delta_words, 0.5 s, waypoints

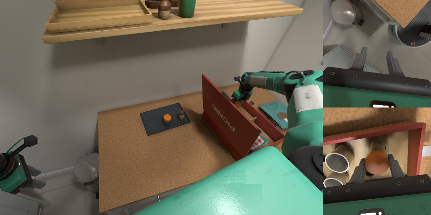R 487 721 669, 0 100 0, 92 0 40, 47. L -422 547 161, 9 99 8, 70 0 -72, 44. Base. Head -24 48. Camera 821, 0 75 67, 100 0 0

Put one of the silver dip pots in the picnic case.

R right 1 down 18 tipaway 0 close 10 L right 0 B500500500 E500501
